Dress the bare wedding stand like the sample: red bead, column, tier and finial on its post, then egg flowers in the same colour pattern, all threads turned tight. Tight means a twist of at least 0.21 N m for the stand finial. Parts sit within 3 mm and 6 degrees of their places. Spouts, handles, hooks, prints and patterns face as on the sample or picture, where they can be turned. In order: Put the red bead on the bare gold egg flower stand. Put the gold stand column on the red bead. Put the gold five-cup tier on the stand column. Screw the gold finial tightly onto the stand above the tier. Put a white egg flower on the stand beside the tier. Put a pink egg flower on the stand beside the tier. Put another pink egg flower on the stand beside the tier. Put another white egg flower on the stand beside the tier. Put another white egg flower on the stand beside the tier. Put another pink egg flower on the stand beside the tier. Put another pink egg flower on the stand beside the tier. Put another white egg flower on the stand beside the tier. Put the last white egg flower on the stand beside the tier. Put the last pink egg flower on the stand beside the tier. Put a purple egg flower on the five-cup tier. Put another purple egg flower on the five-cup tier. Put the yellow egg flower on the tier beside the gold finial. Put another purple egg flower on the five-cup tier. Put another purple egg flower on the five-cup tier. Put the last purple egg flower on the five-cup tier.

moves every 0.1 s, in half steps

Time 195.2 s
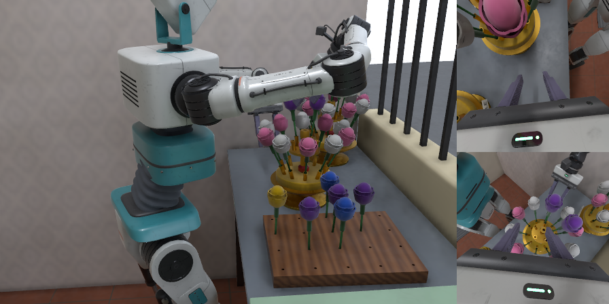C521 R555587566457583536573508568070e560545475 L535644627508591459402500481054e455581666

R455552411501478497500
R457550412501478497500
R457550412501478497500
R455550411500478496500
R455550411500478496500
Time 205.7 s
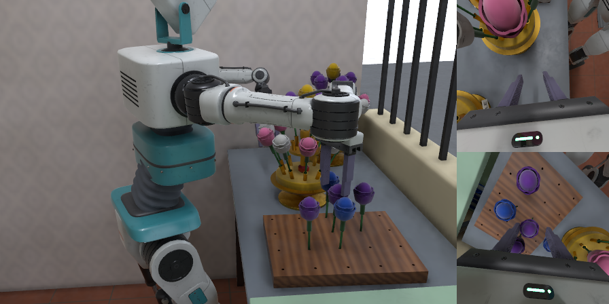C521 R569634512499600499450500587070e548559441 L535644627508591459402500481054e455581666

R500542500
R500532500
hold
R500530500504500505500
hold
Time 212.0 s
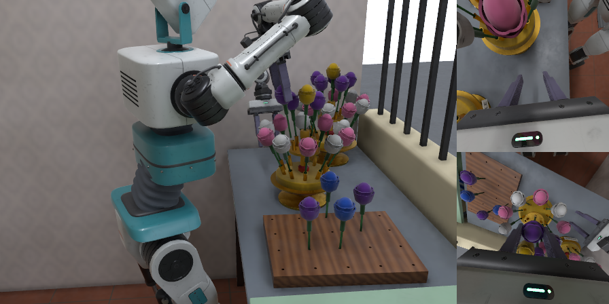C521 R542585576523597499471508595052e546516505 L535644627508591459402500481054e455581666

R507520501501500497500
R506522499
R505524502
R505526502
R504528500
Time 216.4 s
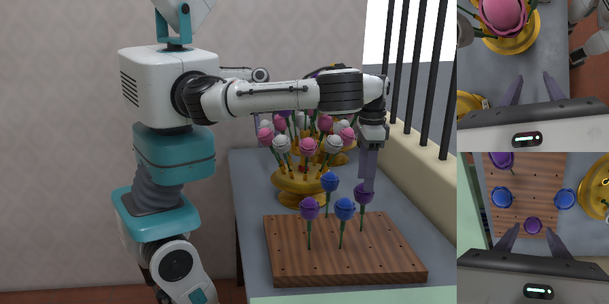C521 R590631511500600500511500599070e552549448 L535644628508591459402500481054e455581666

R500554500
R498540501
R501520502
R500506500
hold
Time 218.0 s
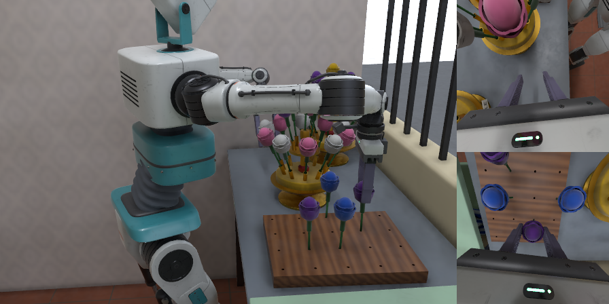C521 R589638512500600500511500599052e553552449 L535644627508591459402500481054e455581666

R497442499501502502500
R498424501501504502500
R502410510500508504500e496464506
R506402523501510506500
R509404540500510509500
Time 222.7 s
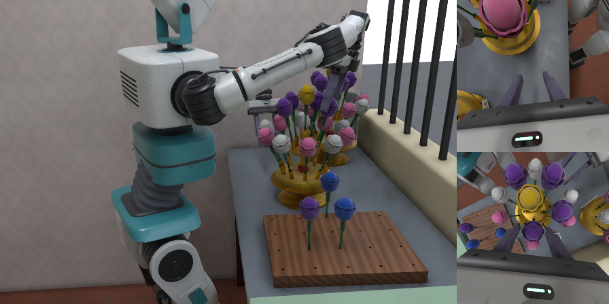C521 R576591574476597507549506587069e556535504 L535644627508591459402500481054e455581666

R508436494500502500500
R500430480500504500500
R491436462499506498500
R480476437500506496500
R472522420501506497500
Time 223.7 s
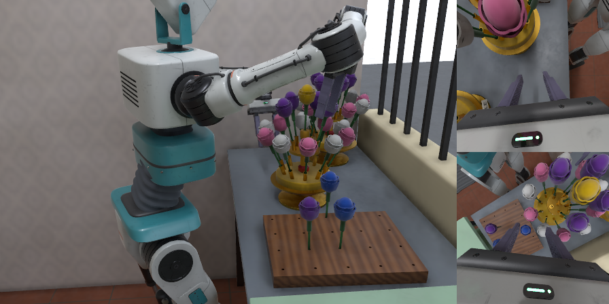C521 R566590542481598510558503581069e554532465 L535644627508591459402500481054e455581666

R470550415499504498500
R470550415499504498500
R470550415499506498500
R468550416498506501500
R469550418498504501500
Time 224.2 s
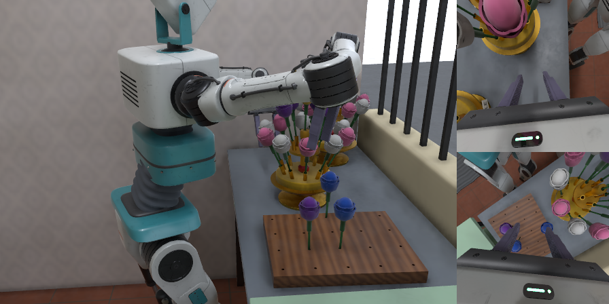C521 R557604518484598511563501578069e544543440 L535644627508591459402500481054e455581666

R470550417499504498500
R470550415499506498500
R469552418499506498500
R473558427499504498500
R483568453497504499500
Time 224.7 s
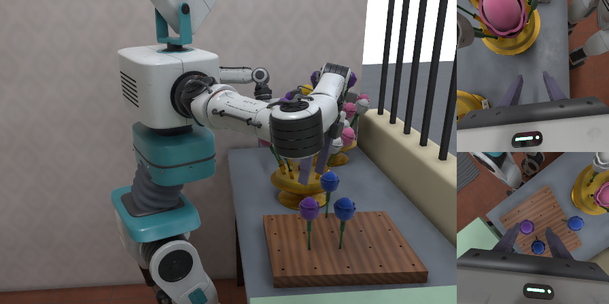C521 R550617498486598513566500575069e526560420 L535644627508591459402500481054e455581666

R493576481497504499500
R500576496
R500568500
R500552500
R500538500
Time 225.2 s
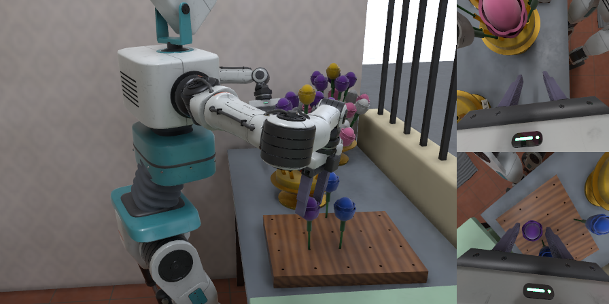C521 R548638493487598512568500574069e523562419 L535644627508591459402500481054e455581666

R502520499
hold
R500500500
hold
R500500500500500500481
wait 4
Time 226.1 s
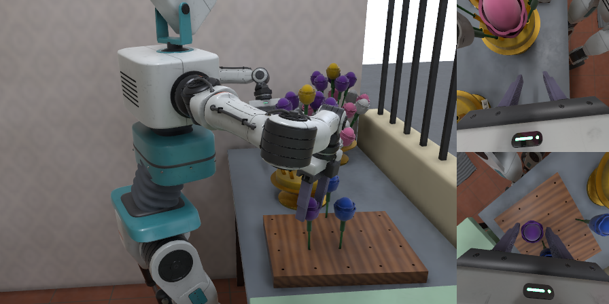C521 R548640493487598512568500574069e524562419 L535644627508591459402500481054e455581666

hold
hold
R500500500500500500496
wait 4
R499482503
R499462503
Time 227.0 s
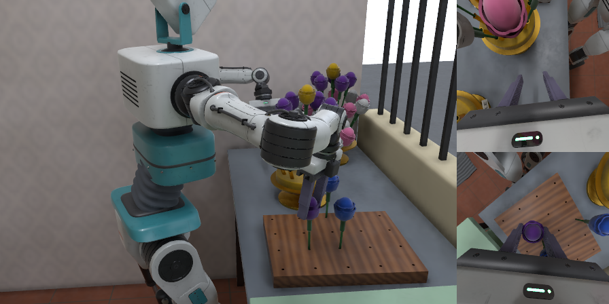C521 R548640493487598512568500574053e524562419 L535644627508591459402500481054e455581666

R499440503
R499422503503500501500
R499406503504500500500
R499398503505500502500
R500394504505498502500
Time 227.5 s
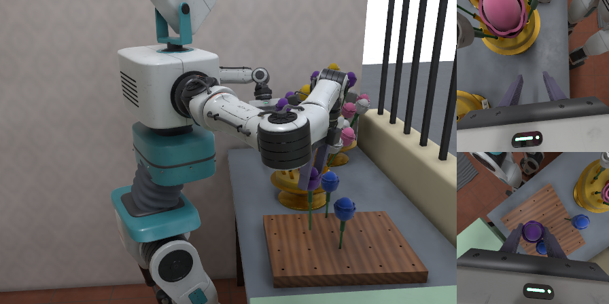C521 R548616494487598515568498573052e522561418 L535644627508591459402500481054e455581666

R501394511505498502500
R501396522505500502500
R504398533505500502500e537456527
R508406551507500501500e540440534
R510416566507500501500
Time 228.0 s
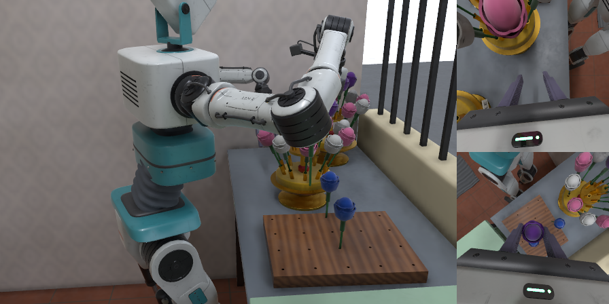C521 R549588502487597520567494574052e531551424 L535644627508591459402500481054e455581666

R512430578507500501500
R512442589507500501500
R514454597507500501500
R516462601508500498500
R515468603508500498500
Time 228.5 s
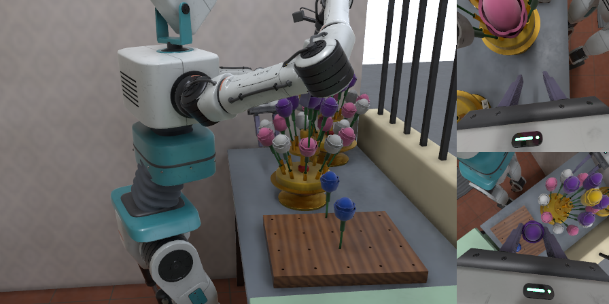C521 R552572526486596525567491574052e543534442 L535644627508591459402500481054e455581666

R515470603507500501500
R517472604507500501500
R517478604508502498500e521466579
R516500601508502498500e517478571
R512526589509500500500e518496558
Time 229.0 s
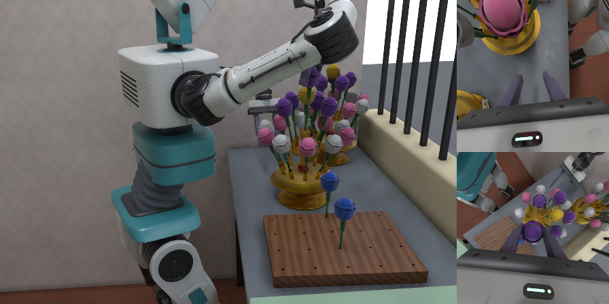C521 R556567555485594531567487573052e550525464 L535644628508591459402500481054e455581666

R510560555509500500500
R505582520508500498500
R502572504
R501546502
R501522502
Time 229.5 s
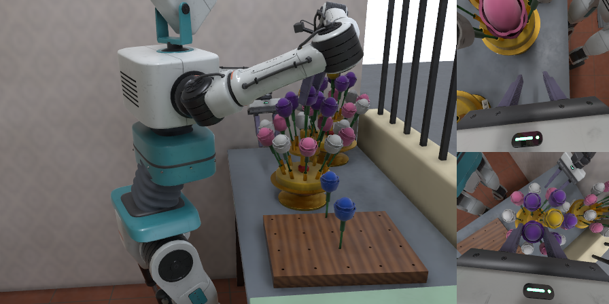C521 R558583563485592536567483572052e554531466 L535644627508591459402500481054e455581666

R499508498
hold
hold
R503508501
R503516503
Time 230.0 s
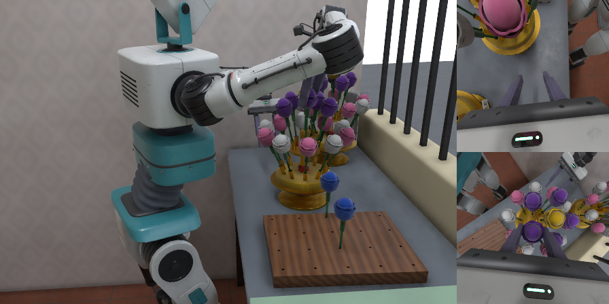C521 R558585563485592535567483572052e554532466 L535644627508591459402500481054e455581666

R502520504
R500522504
R501526506
R501528506
R500526504
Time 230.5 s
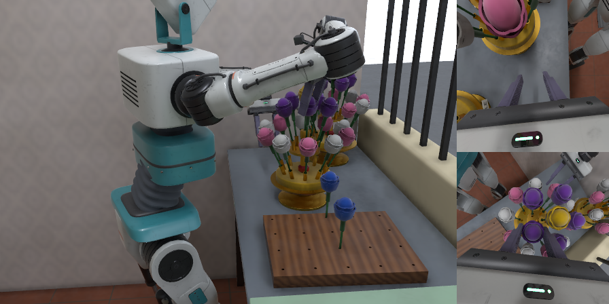C521 R558591565485592535567483572052e555534467 L535644627508591459402500481054e455581666

R500522504
R499514503
hold
hold
R500500500500500500517
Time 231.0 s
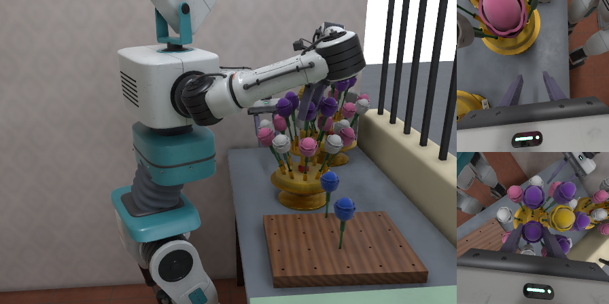C521 R558595565485592535567483572052e556535467 L535644627508591459402500481054e455581666

hold
hold
hold
hold
hold
R501484497
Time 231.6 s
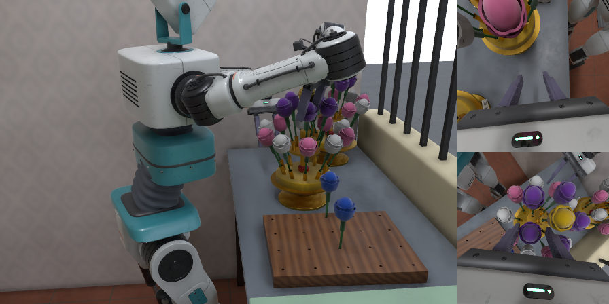C521 R558594565485592535567483572069e556535467 L535644627508591459402500481054e455581666

R501466493
R498448486
R492442477
R479448455
R464460431
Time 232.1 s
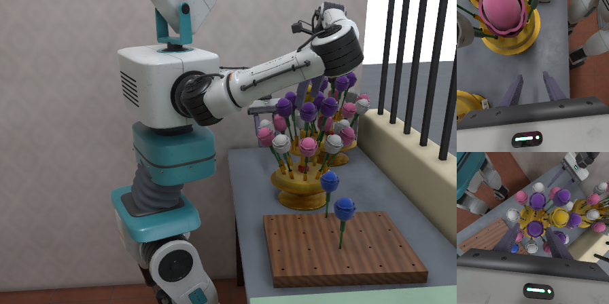C521 R555581557485592535567483572069e553532462 L535644628508591459402500481054e455581666

R455464417e466498426
R453468416
R454470420
R459472426
R470480444
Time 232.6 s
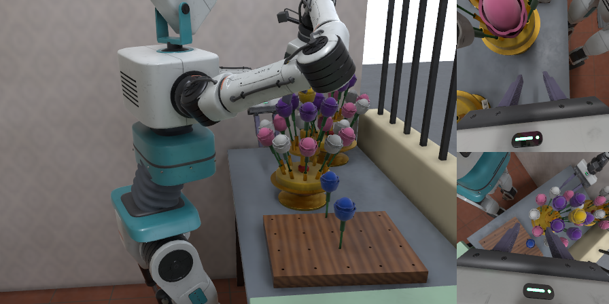C521 R543572535486592536567482572069e543534442 L535644627508591459402500481054e455581666

R481488464
R491494484
hold
R500500500
R500500500
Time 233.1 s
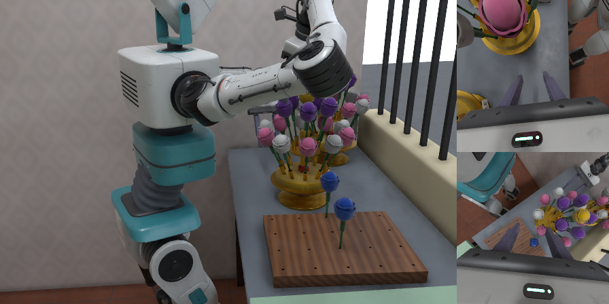C521 R541571532485592535567483572069e541536439 L535644627508591459402500481054e455581666

hold
hold
hold
hold
hold
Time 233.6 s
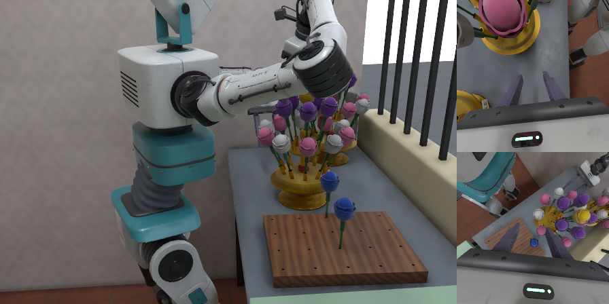C521 R541571532485592535567483572069e541536439 L535644627508591459402500481054e455581666

done
